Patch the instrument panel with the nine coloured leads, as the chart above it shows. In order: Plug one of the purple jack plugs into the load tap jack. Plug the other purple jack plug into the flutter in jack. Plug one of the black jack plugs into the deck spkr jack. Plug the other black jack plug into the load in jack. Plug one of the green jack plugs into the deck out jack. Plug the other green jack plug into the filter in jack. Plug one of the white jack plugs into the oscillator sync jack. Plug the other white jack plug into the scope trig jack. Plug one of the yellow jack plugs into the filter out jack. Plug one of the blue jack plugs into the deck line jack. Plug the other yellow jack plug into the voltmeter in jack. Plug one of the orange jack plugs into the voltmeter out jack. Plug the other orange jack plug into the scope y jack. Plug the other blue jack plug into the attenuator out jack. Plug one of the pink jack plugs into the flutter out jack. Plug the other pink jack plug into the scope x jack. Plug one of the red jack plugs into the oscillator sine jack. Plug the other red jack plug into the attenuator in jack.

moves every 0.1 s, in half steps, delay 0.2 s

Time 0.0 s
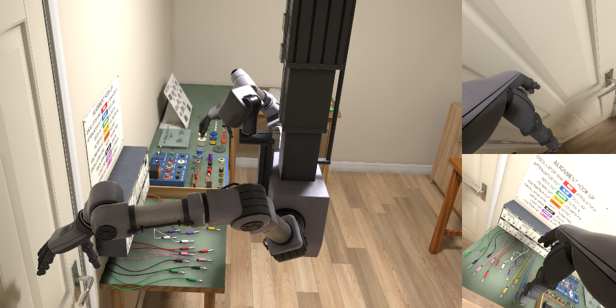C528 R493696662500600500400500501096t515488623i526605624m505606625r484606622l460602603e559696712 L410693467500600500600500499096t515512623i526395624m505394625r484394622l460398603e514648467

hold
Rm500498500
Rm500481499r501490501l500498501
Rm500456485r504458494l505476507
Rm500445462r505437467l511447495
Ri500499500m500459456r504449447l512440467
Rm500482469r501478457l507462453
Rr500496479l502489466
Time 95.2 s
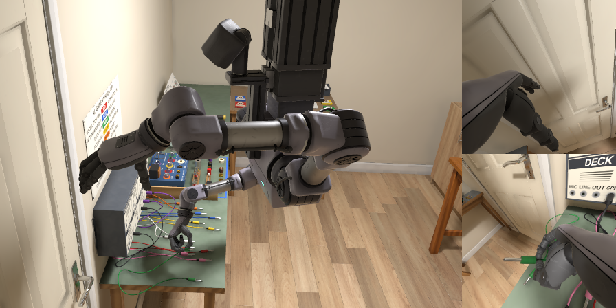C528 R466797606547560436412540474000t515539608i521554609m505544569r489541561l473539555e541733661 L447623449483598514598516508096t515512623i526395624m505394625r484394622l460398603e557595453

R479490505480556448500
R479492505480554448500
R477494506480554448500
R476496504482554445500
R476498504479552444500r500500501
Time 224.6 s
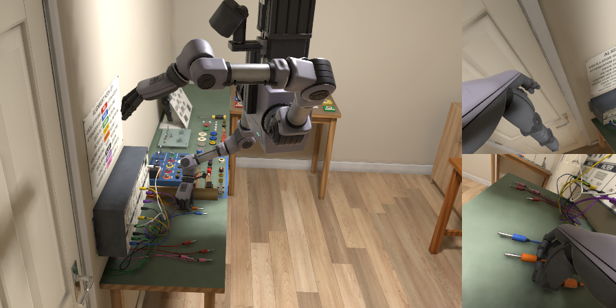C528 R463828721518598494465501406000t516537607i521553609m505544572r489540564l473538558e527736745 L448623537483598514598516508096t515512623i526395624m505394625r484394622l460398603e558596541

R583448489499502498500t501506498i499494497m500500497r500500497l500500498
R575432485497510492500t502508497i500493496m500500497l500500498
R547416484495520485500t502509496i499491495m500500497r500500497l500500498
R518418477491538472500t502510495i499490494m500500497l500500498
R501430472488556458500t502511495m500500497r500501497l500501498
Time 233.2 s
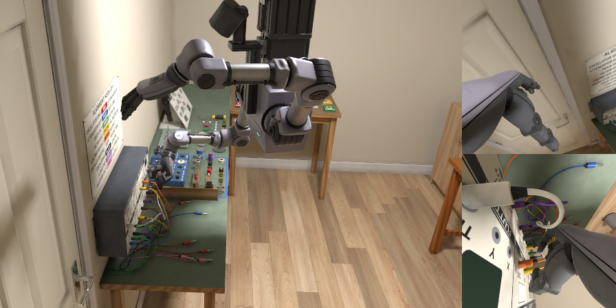C528 R422768688442507419542588478019t515522609i523570610m505543574r489540566l473537559e522734751 L448623537483598514598516508096t515512623i526395624m505394625r484394622l460398603e558595541

R566510533518454542500
R556512534521442552500
R552514535521434556500
R545514534519432557500
R540512533519430557500
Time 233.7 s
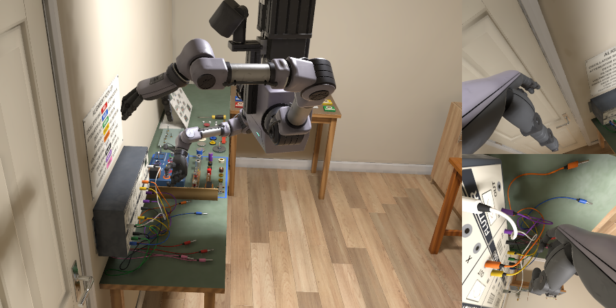C528 R441770696473505404515599501019t515523608i523570610m505543574r489540566l473537559e529722766 L448623537483598514598516508096t515512623i526395624m505394625r484394622l460398603e558595541

R538514532516428556500
R534514533512426555500
R532514532509426554500
R531514530509424552500
R528514528506424551500
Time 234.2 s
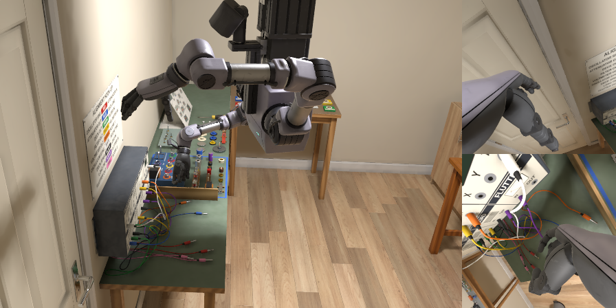C528 R454775705532520407459591506019t515523608i523570610m505543574r489540566l473537559e526717771 L448623537483598514598516508096t515512623i526395624m505394625r484394622l460398603e558595541

R528514528503422552500
R527516529501422548500
R527518529499420547500
R525516525496420546500
R528518528494418544500
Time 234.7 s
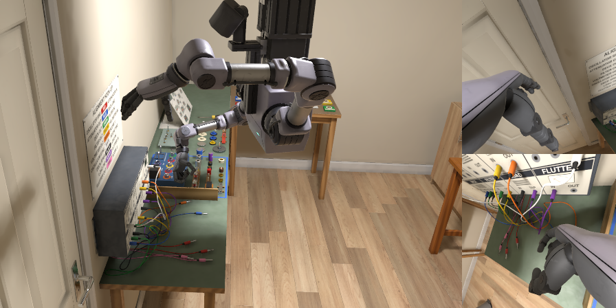C528 R463780714569548446431565468019t515523608i523570610m505543574r489540566l473537559e523719769 L448623537483598514598516508096t515512623i526395624m505394625r484394622l460398603e558595541

R528518528491418543500
R526520527490418539500
R526522527487416538500
R524524528485418537500
R527526531482416535500
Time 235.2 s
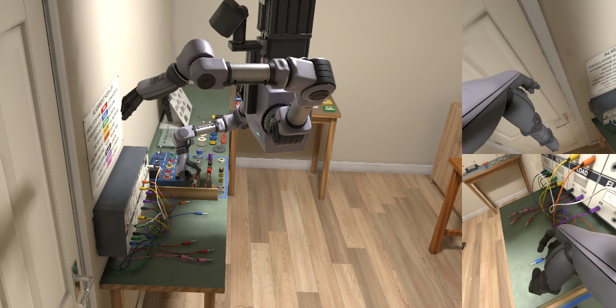C528 R470786723567574495455536418019t515523608i523570610m505543574r489540566l473537559e523723765 L448623537483598514598516508096t515512623i526395624m505394625r484394622l460398603e558595541

R528528533482414534500
R525530532478414530500
R524534534476414529500
R524542534473416528500
R521550533472416524500
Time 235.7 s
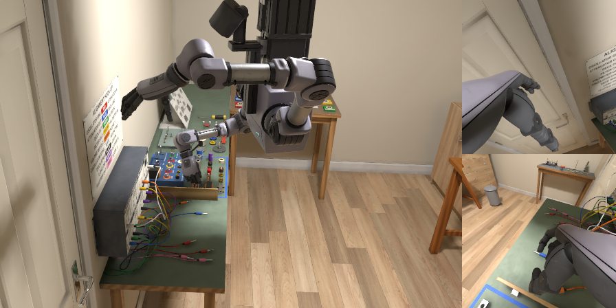C528 R475794733534592520519514403019t515523608i523570610m505543574r489540566l473537559e527726762 L448623537483598514598516508096t515512623i526395624m505394625r484394622l460398603e558595541

R506560519473420521500
R484566501474432517500
R442568485482456510500
R405558479
R398540484
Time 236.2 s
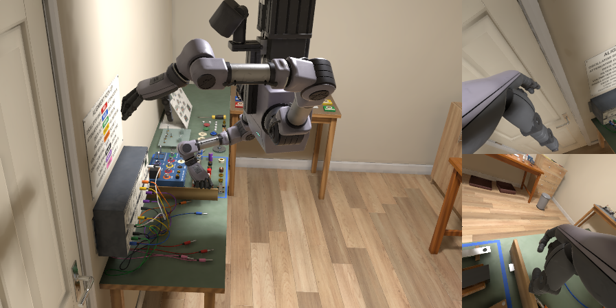C528 R475810737505600509576502435019t515523608i523570610m505543574r489540566l473537559e524735747 L448623537483598514598516508096t515512623i526395624m505394625r484394622l460398603e558595541

R418526494503500501500
R456512500
hold
hold
hold
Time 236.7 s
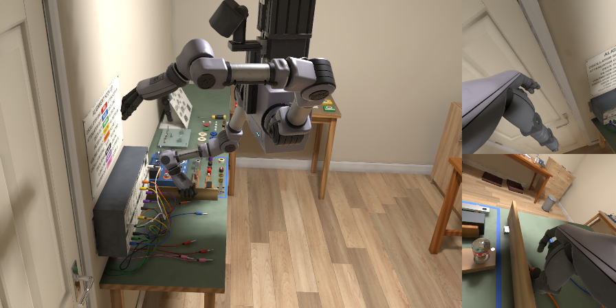C528 R456817734504600508578502437019t515523608i523570610m505543574r489540566l473537559e505738735 L448623537483598514598516508096t515512623i526395624m505394625r484394622l460398603e558595541

R496514499501502502500
R494528500501506502500
R494536500501508502500
R494538500499508503500
R496534501
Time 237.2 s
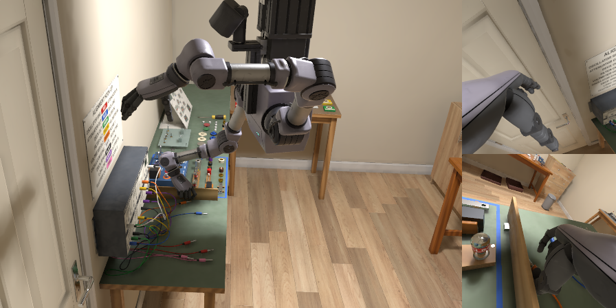C528 R455821734503600508576503435019t515523608i523570610m505543574r489540566l473537559e503738733 L448623537483598514598516508096t515512623i526395624m505394625r484394622l460398603e558595541

R499528503
R499516504t501500501
R501506504
Rt502500501
hold
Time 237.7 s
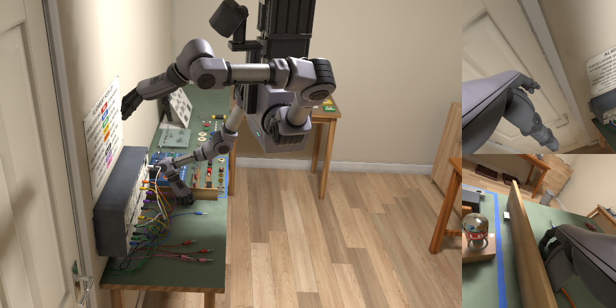C528 R455828734502600508575504433019t514523608i523570610m505543574r489540566l473537559e499738730 L448623537483598514598516508096t515512623i526395624m505394625r484394622l460398603e559595541

R504500501
R515500495t502499500
R527500487
R534498480t500500499
R531494479
R526484489t499500500
